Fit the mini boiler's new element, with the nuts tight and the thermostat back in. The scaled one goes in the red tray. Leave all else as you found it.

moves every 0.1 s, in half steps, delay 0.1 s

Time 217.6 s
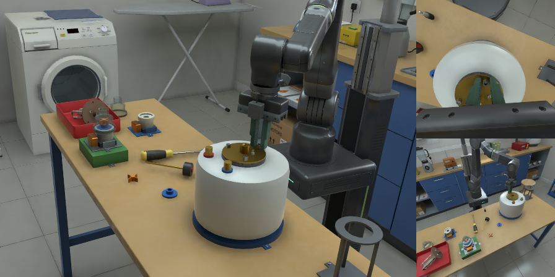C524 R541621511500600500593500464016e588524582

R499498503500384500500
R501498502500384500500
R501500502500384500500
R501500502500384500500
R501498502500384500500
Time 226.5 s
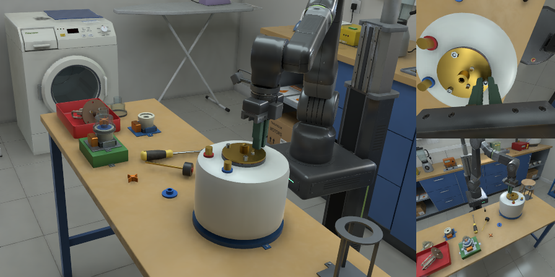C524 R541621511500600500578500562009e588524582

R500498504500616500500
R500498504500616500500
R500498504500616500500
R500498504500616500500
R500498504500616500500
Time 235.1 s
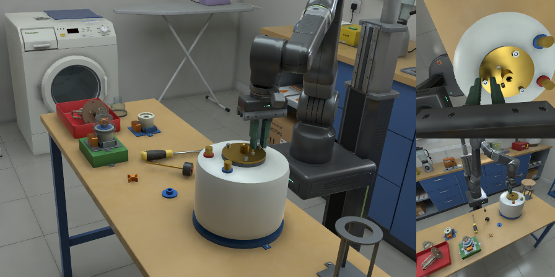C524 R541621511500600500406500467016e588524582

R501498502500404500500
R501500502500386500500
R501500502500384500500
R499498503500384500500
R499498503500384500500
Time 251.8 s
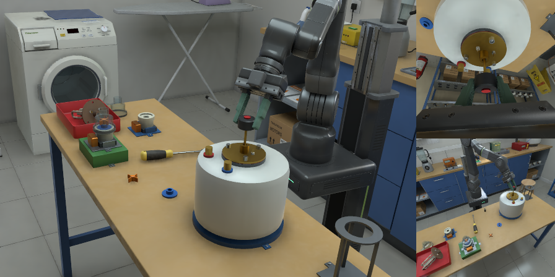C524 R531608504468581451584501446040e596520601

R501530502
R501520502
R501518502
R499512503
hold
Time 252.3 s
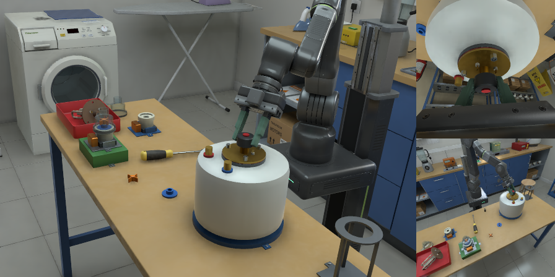C524 R531615504467581451584501445040e595521598

hold
R499506503502500499526
hold
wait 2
R498504501500500500500
R500498500
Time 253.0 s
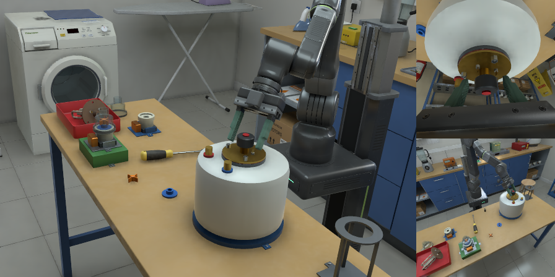C524 R531616504468581451584501446066e594521598

R504486507
R510466517
R515446523502500499500
R518432529503500498500
R518420529505500497500
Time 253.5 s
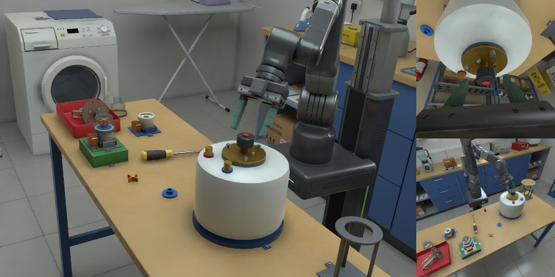C524 R534606509468582452584501446066e598520607

R519408530508500493500
R518414529509500492500
R514430524509500495500
R509456516505500497500
R504480507
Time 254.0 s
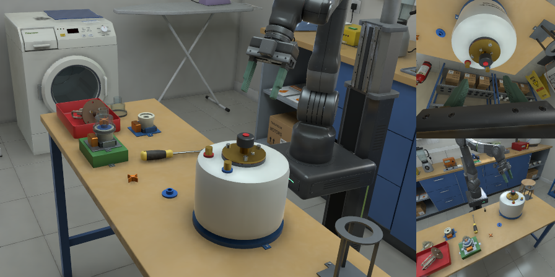C524 R538586515472586457584501446066e602520618

hold
hold
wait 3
R499502498
hold
hold
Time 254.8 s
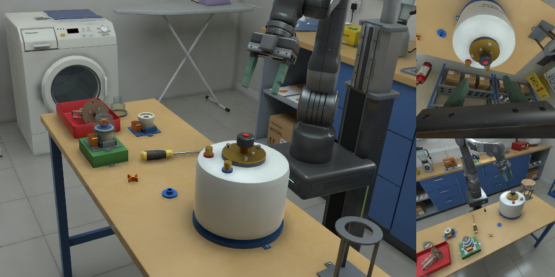C524 R538586515472586458584500446066e602520618

hold
hold
hold
hold
hold
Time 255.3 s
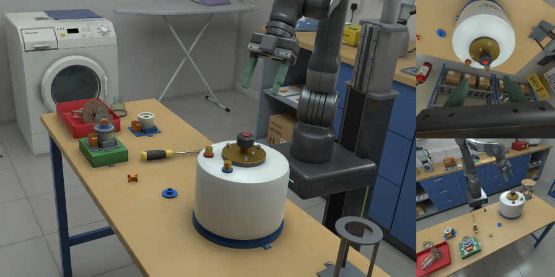C524 R538586515472586458584500446066e602520618

hold
hold
hold
hold
hold
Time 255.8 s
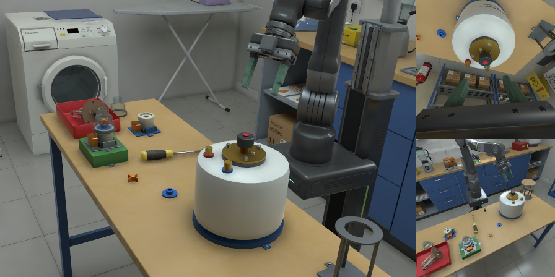C524 R538586515472586458584500446066e602520618

done
